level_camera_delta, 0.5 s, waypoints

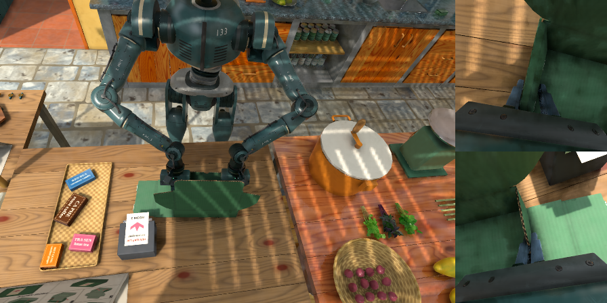R -93 1001 458, 2 86 -51, -100 0 -4, 3. L 141 998 487, 2 93 -36, -100 0 -5, 31. Base. Camera 1023, 10 81 57, 99 -12 0

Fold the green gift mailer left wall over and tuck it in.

R500503501500500501498 L510496499500500498486 B500500500
